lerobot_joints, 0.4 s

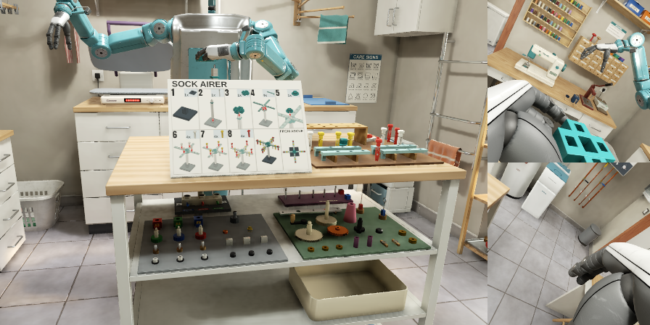R joints 13 71 32 98 74 -96 -2, 389 -552 1240, 0 0 -100, 100 0 0, 96, tips 15 -12 123, 21 106 124, 4 106 125. L joints 51 24 -35 85 118 -84 17, 393 34 1210, -81 -52 -28, -54 84 1, 47, tips 15 -3 125, 15 -86 125, 6 -44 63. Torso joints 427. Base. Camera 1887 277 1208, -96 -6 -27, -7 100 2
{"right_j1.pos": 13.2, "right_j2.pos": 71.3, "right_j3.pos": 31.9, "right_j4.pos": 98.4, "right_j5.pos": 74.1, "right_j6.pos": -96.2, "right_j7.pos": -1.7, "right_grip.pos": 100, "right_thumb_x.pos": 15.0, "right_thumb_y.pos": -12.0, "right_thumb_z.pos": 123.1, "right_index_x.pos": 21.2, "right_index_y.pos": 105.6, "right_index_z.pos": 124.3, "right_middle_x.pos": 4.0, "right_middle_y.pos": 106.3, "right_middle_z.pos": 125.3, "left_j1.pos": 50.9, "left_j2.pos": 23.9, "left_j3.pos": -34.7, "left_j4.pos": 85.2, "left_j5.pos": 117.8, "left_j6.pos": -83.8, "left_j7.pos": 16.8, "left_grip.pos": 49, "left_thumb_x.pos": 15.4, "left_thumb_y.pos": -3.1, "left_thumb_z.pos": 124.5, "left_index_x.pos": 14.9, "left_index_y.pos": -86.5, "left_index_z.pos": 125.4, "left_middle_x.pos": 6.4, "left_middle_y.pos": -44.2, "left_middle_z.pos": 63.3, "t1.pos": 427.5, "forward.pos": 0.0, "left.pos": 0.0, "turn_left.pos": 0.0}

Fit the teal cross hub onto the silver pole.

{"right_j1.pos": 13.3, "right_j2.pos": 71.4, "right_j3.pos": 31.8, "right_j4.pos": 98.4, "right_j5.pos": 74.1, "right_j6.pos": -96.2, "right_j7.pos": -1.6, "right_grip.pos": 100, "right_thumb_x.pos": 15.0, "right_thumb_y.pos": -12.0, "right_thumb_z.pos": 123.1, "right_index_x.pos": 21.2, "right_index_y.pos": 105.6, "right_index_z.pos": 124.3, "right_middle_x.pos": 4.0, "right_middle_y.pos": 106.3, "right_middle_z.pos": 125.3, "left_j1.pos": 51.6, "left_j2.pos": 24.1, "left_j3.pos": -33.9, "left_j4.pos": 82.0, "left_j5.pos": 118.6, "left_j6.pos": -85.5, "left_j7.pos": 14.9, "left_grip.pos": 33, "left_thumb_x.pos": 15.3, "left_thumb_y.pos": -19.8, "left_thumb_z.pos": 124.3, "left_index_x.pos": 16.0, "left_index_y.pos": -70.0, "left_index_z.pos": 125.0, "left_middle_x.pos": 6.4, "left_middle_y.pos": -44.3, "left_middle_z.pos": 63.3, "t1.pos": 427.5, "forward.pos": -0.1, "left.pos": 0.1, "turn_left.pos": 0.0}
